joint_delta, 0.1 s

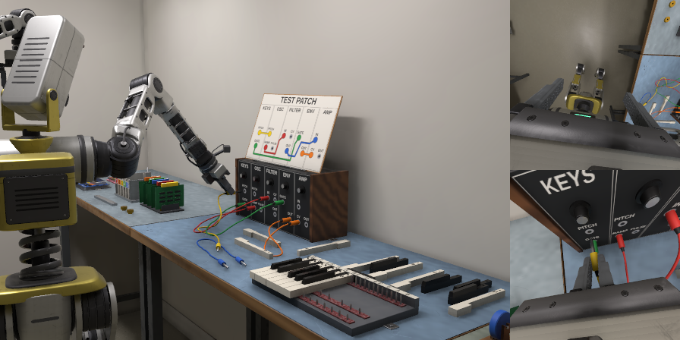R joints 134 21 137 94 -39 10 -102, 379 -654 109, 11 -62 -78, -98 -18 0, 12. L joints 154 2 -111 59 153 -110 57, 341 -4 464, 0 0 -100, 0 -100 0, 110. Torso joints 390. Base. Camera -1471 34 495, 91 -39 -16, -39 -92 0

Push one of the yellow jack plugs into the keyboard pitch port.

R500511500487498501496488 B500500500
